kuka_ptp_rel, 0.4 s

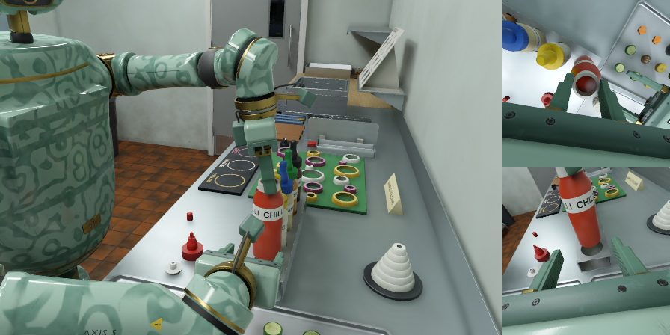R joints 85 44 -97 74 -33 65 -115, 552 -119 1022, -1 95 -30, 100 0 -1, 72. L joints 103 1 -81 67 124 -122 -59, 552 -20 1110, 18 4 -98, 25 -97 1, 37. Torso joints 341. Base. Camera 666 -598 1387, -23 89 -39, 97 26 2

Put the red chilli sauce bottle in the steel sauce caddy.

R: PTP_REL {A1 -0.01, A2 -0.07, A3 0.00, A4 -0.15, A5 -0.01, A6 0.10, A7 -0.04}
L: PTP_REL {A1 -0.95, A2 0.20, A3 -0.19, A4 0.47, A5 -1.18, A6 0.81, A7 -0.06}
L: GRIP(31.4)
